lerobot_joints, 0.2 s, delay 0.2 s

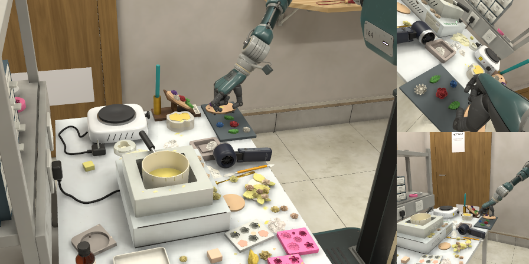R joints 44 78 -86 118 20 -33 64, 414 -273 41, 0 0 -100, 98 21 0, 24, tips 17 20 107, 16 74 108, 6 43 74, -10 41 65, -21 39 59. Torso joints 725. Base. Camera 896 1092 831, -23 -82 -52, -97 26 2
{"j1.pos": 43.5, "j2.pos": 78.4, "j3.pos": -86.3, "j4.pos": 117.6, "j5.pos": 19.9, "j6.pos": -33.5, "j7.pos": 63.9, "grip.pos": 25, "thumb_x.pos": 16.6, "thumb_y.pos": 20.0, "thumb_z.pos": 106.6, "index_x.pos": 16.4, "index_y.pos": 73.7, "index_z.pos": 107.5, "middle_x.pos": 6.3, "middle_y.pos": 43.5, "middle_z.pos": 74.2, "ring_x.pos": -9.5, "ring_y.pos": 40.8, "ring_z.pos": 65.3, "little_x.pos": -21.2, "little_y.pos": 39.2, "little_z.pos": 59.4, "t1.pos": 725.5, "forward.pos": 0.0, "left.pos": 0.0, "turn_left.pos": 0.0}

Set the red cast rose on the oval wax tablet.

{"j1.pos": 45.8, "j2.pos": 74.7, "j3.pos": -90.0, "j4.pos": 121.0, "j5.pos": 17.5, "j6.pos": -36.1, "j7.pos": 62.2, "grip.pos": 25, "thumb_x.pos": 16.7, "thumb_y.pos": 19.4, "thumb_z.pos": 107.4, "index_x.pos": 16.4, "index_y.pos": 73.7, "index_z.pos": 107.6, "middle_x.pos": 6.3, "middle_y.pos": 43.5, "middle_z.pos": 74.4, "ring_x.pos": -9.6, "ring_y.pos": 40.0, "ring_z.pos": 65.5, "little_x.pos": -20.6, "little_y.pos": 39.3, "little_z.pos": 59.1, "t1.pos": 724.3, "forward.pos": -0.2, "left.pos": -0.1, "turn_left.pos": 0.0}
